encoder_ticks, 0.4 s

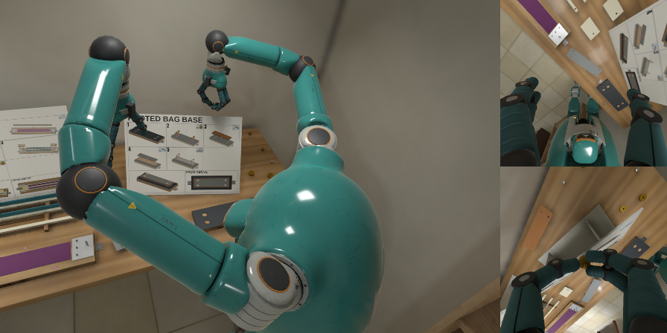R joints 99 90 -68 99 -74 101 40, 442 -380 1101, 1 -1 -100, -99 12 -1, 7, tips 0 -14 130, 12 10 130, -12 10 131. L joints 120 37 -66 71 -73 109 -26, 486 25 1181, 0 0 -100, 0 -100 0, 126, tips 0 75 145, 12 -74 147, -12 -74 147. Torso joints 468. Base. Camera 23 502 1700, 20 -72 -66, -92 -37 14
3172,3074,1278,3171,1209,3194,2504,7,0,-14,130,12,10,130,-12,10,131,3410,2467,1298,2850,1213,3284,1758,126,0,75,145,12,-74,147,-12,-74,147,468,0,0,2048

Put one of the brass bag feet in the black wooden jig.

3142,3042,1300,3360,1221,3127,2538,0,0,-12,129,12,8,129,-12,8,129,3411,2467,1298,2850,1213,3284,1758,126,0,75,145,12,-74,147,-12,-74,147,468,0,0,2048
